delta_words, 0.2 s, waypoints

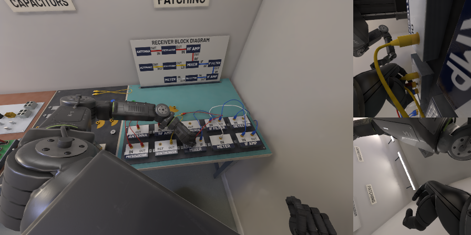R 273 356 35, 7 -8 99, -42 -91 -5, 12, tips 14 22 90, 14 57 91, 5 36 63, -8 34 55, -18 33 50. L 87 549 287, 81 57 14, -21 7 97, 0, tips 9 -37 87, 14 -55 92, 5 -38 52, -9 -36 47, -18 -35 43. Base. Head 29 53. Camera 1443, 0 80 60, 100 0 0

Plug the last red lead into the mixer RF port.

R away 1 tipaway 0t500499500i500500500m500500500r500500499l500500499 L left 1 down 8 away 1 tipaway 0t511477479i509535470m500500500r500500500l501501501 B500500500
